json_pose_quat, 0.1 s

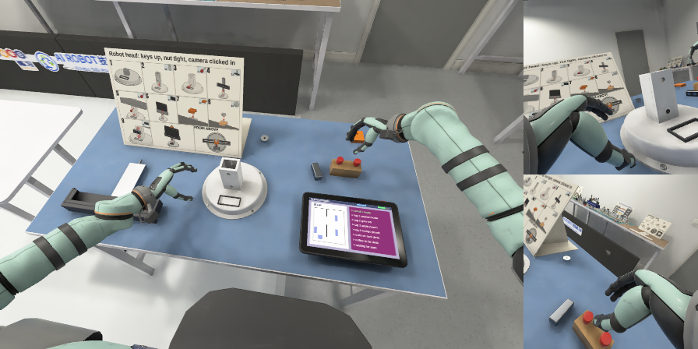R 590 -161 131, -12 38 -92, 96 29 0, 35, tips 13 16 105, 18 63 106, 3 63 106. L 442 277 56, 35 -61 -71, -91 -6 -40, 69, tips 13 2 104, 18 -80 105, 3 -80 105. Base. Camera 124 13 632, 55 10 -83, 16 -99 -2
{"right": {"position": [0.590, -0.161, 0.131], "rotation": [0.162, -0.583, -0.787, -0.120], "gripper": 0.035, "thumb": [0.013, 0.016, 0.105], "index": [0.018, 0.063, 0.106], "middle": [0.003, 0.063, 0.106]}, "left": {"position": [0.442, 0.277, 0.056], "rotation": [0.084, 0.626, -0.679, 0.374], "gripper": 0.069, "thumb": [0.013, 0.002, 0.104], "index": [0.018, -0.080, 0.105], "middle": [0.003, -0.080, 0.105]}, "base": [0.000, 0.000, 0.000]}

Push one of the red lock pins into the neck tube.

{"right": {"position": [0.589, -0.160, 0.123], "rotation": [0.162, -0.583, -0.787, -0.119]}, "left": {"gripper": 0.068, "thumb": [0.013, 0.001, 0.104], "middle": [0.003, -0.079, 0.105]}}
